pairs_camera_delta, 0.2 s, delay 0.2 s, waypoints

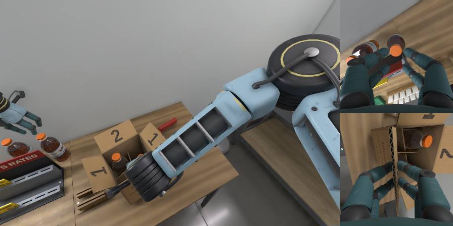R -96 191 484, -25 34 91, -50 -85 18, 0, tips 18 -7 130, 19 7 131, -19 8 131, -19 -5 130. L -554 60 603, 0 59 81, 100 5 -3, 26, tips 19 21 131, 19 -21 131, -19 -21 131, -19 21 131. Base. Head 0 48. Camera 751, 0 -67 -74

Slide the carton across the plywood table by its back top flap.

R: position x=+45 y=+18 z=-10 rotation rx=-2.2 ry=+6.7 rz=+4.8 thumb thumb_x=+0 thumb_y=+18 thumb_z=-10 index index_x=+0 index_y=-27 index_z=-17 middle middle_x=+0 middle_y=-28 middle_z=-18 ring ring_x=+0 ring_y=+24 ring_z=-16 | L: position x=+0 y=+0 z=+0 rotation rx=+0.0 ry=-0.1 rz=+0.0 grip=-1 thumb thumb_x=+0 thumb_y=+0 thumb_z=+0 index index_x=+0 index_y=+0 index_z=-1 middle middle_x=+0 middle_y=+0 middle_z=+0 ring ring_x=+0 ring_y=+0 ring_z=+0 | base forward=+0 left=+0 turn_left=+0.0
